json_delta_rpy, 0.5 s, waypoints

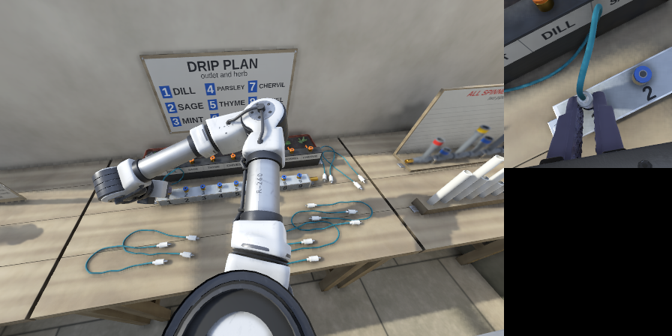R 675 221 61, 54 -15 -83, -26 -97 0, 12. Base. Head -9 46. Camera 250 -12 573, 68 -11 -72, -15 -99 0

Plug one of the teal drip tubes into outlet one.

{"arm": {"position": {"x": 0.1, "y": 0.1, "z": 1.1}, "rotation": {"roll": 0.1, "pitch": 0.2, "yaw": 0.0}, "grip": 0.25}, "base": {"forward": -0.1, "left": -0.1, "turn_left": 0.0}}
